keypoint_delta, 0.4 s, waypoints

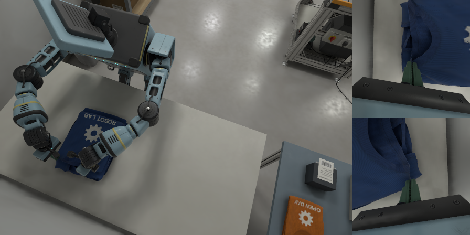R -568 1057 262, -3 98 -18, -37 -18 -91, 2. L -395 1057 207, -34 94 -4, 48 20 86, 2. Base. Camera 1159, 3 91 42, 100 -4 0

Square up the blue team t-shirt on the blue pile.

R494517497493498483497498492 L501517491491497483496497491 B500500500
